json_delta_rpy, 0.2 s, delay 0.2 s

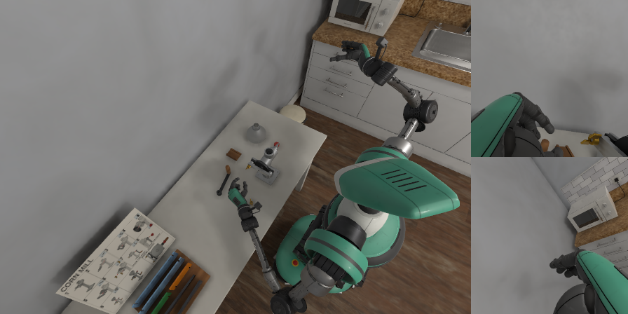R 404 -443 625, 96 6 -27, 6 -100 -2, 96, tips 15 -12 123, 21 106 124, 4 106 125, -13 107 122, -28 104 102. L 514 114 202, 38 -83 -40, -89 -22 -39, 11, tips 15 -29 124, 16 -65 125, 6 -44 74, -10 -41 66, -21 -39 60. Base. Camera 157 447 1257, 38 -35 -86, -78 -62 -9

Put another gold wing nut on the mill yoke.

{"left": {"position": {"x": -8.9, "y": 14.2, "z": -8.8}, "rotation": {"roll": -0.2, "pitch": 6.1, "yaw": 4.3}, "grip": 0.12}}
